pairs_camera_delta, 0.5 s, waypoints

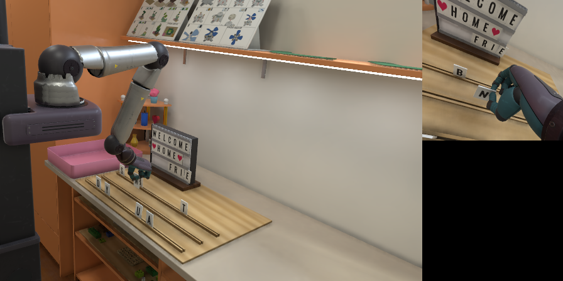R -295 162 1491, -14 85 51, 82 -19 55, 0, tips 17 38 106, 20 52 108, 6 43 68, -10 40 60, -21 41 54. Base. Camera 696, 8 -96 -28

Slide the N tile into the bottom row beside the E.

position x=+120 y=-15 z=+27 rotation rx=+0.0 ry=-0.1 rz=+0.0 thumb thumb_x=+2 thumb_y=+14 thumb_z=-10 index index_x=+2 index_y=-15 index_z=-11 middle middle_x=+0 middle_y=+1 middle_z=-5 ring ring_x=+0 ring_y=+1 ring_z=-3 little little_x=+0 little_y=+1 little_z=-3 | base forward=+0 left=+0 turn_left=+0.0
